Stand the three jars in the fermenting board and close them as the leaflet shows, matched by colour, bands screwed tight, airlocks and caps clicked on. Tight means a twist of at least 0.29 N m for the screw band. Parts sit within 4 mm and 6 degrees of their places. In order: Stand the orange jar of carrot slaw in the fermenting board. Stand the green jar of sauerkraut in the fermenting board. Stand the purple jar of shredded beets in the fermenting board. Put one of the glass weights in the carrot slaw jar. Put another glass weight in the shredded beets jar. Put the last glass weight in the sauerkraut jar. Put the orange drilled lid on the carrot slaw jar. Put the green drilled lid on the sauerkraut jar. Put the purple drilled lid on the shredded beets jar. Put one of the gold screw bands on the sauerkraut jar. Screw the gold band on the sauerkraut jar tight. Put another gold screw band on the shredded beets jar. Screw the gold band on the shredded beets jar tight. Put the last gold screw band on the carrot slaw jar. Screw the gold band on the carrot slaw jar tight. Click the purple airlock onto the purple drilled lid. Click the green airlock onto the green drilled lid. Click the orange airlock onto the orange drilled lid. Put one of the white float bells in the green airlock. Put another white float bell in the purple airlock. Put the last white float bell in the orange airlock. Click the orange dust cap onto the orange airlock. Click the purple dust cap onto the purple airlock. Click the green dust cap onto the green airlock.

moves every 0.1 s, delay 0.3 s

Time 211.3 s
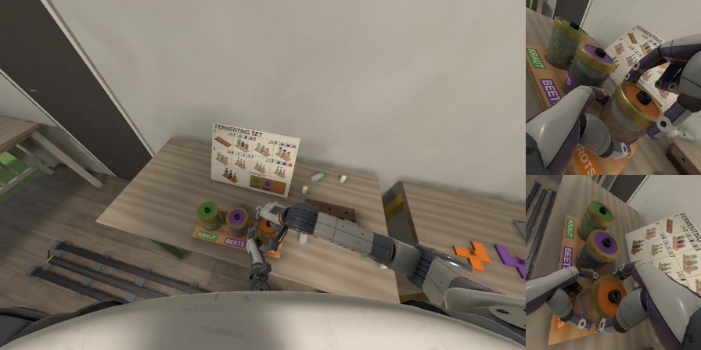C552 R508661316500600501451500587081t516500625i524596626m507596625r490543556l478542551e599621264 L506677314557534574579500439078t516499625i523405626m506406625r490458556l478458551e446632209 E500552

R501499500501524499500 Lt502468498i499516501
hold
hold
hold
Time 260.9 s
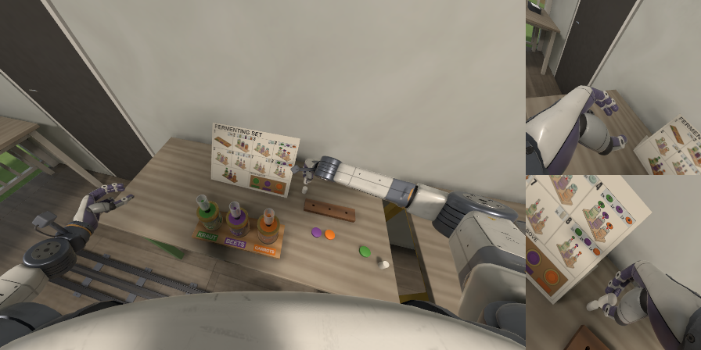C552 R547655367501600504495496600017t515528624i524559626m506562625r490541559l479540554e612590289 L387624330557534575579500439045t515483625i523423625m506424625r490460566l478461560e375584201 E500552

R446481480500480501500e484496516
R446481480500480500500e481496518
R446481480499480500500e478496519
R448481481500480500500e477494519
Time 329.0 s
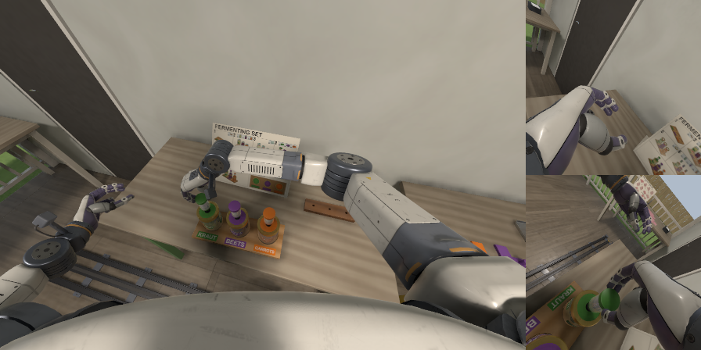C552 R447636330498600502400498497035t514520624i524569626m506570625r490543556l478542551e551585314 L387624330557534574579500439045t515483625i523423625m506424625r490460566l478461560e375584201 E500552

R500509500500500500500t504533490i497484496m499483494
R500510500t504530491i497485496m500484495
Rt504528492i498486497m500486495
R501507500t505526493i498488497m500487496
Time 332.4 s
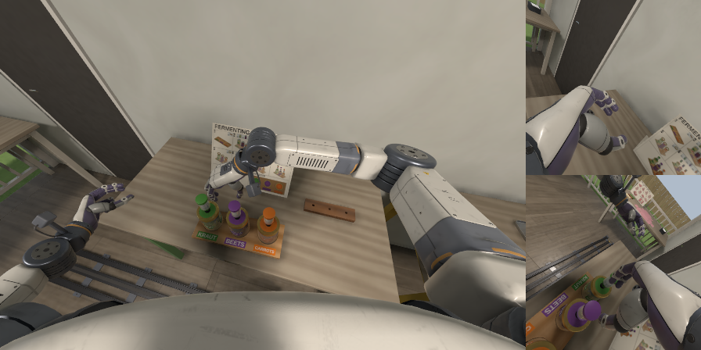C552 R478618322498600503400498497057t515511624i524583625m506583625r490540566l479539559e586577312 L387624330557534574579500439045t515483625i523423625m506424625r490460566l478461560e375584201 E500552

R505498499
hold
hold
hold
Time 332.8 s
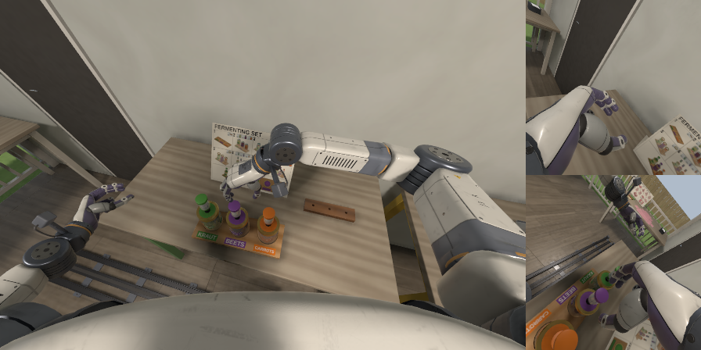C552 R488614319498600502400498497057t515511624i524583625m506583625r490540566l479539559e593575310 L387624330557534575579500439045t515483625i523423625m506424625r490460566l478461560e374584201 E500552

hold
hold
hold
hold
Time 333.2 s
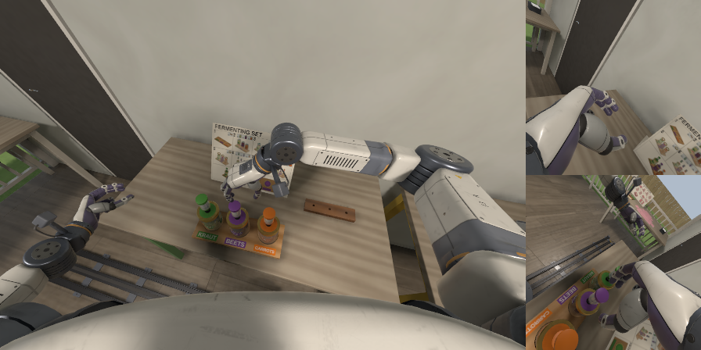C552 R488614319498600502400498497057t515511624i524583625m506583625r490540566l479539559e593575310 L387624330557534574579500439045t515483625i523423625m506424625r490460566l478461560e374584201 E500552

hold
hold
hold
hold
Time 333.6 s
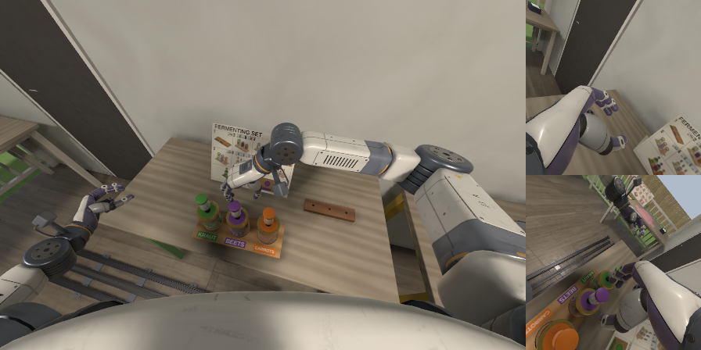C552 R488614319498600502400498497057t515511624i524583625m506583625r490540566l479539559e593575310 L387624330557534574579500439045t515483625i523423625m506424625r490460566l478461560e374584201 E500552

hold
hold
hold
hold
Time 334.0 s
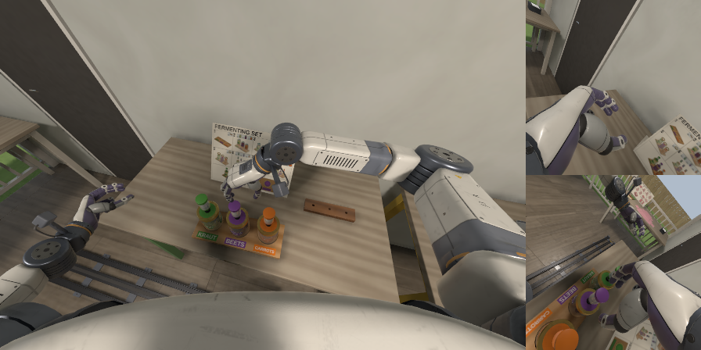C552 R488614319498600502400498497057t515511624i524583625m506583625r490540566l479539559e593575310 L387624330557534574579500439045t515483625i523423625m506424625r490460566l478461560e374584201 E500552

done
